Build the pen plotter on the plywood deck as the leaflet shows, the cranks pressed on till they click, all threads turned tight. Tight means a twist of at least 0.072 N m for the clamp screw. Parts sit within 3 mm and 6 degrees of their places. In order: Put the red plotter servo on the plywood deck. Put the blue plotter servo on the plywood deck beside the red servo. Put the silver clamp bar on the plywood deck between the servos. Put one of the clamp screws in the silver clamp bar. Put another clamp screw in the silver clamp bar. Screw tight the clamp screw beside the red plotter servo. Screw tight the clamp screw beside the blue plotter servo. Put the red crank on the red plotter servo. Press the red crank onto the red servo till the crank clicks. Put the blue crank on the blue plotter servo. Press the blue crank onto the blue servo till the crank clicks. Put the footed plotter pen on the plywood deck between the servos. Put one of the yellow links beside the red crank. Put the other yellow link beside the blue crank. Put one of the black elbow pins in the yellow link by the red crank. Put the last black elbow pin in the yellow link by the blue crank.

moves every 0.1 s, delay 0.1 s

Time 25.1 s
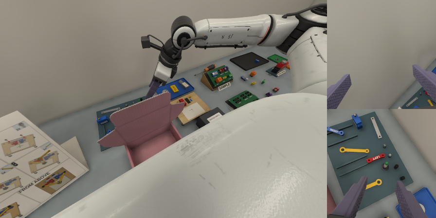C553 R476591340460591511525500597059e581527333 L393500273510528595598513485128e377548175 E470554

R460503489499518498500e448489514
R459506488499517498500e444489510
R458506488499517499500
R458508487499518499500
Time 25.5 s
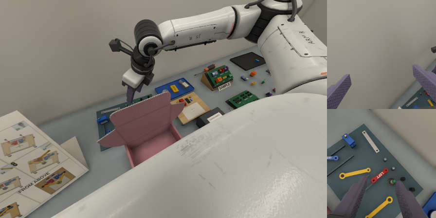C553 R461592336466592518547500588059e557522338 L393500273510529595598513485128e377547174 E470554

R457508486499518499500
R457508485499518499500
R457507485499518500500
R458508484499518500500
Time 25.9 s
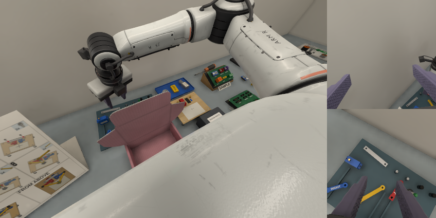C553 R440596328475593526571500570059e531523334 L393500273510529595598513485128e377547174 E470554

R459509484499517499500
R461509484500516499500
R468507486500514500500
R477506490500510501500
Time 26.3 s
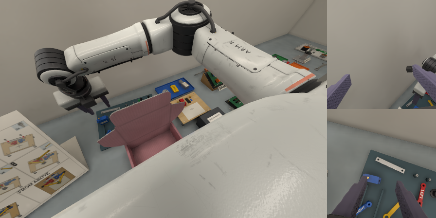C553 R426599323482594529585499553059e509526324 L393500273510528595598513485128e377547175 E470554

R488503495500505501500
hold
hold
hold
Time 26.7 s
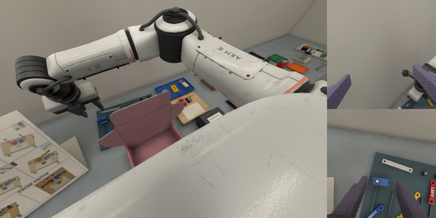C553 R422600321483594530587500549059e505527322 L393500273511528595598513485128e377547175 E470554

Re500491499
R499500500e498479495
Re496474492
R500500500e496476491
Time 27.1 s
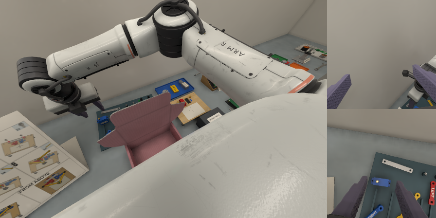C553 R422601321483594530587500549059e504520320 L393500273511528595598513485128e377548175 E470554

Re496477490
Re497483492
hold
hold
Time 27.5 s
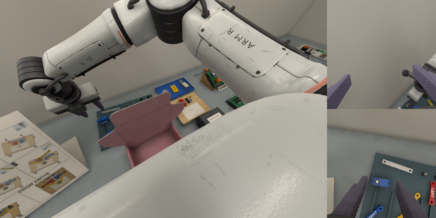C553 R422601321483594530587500550059e503513317 L393500273511528595598513485128e377548175 E470554

hold
R500508502
R499517503
R499524503499500500500
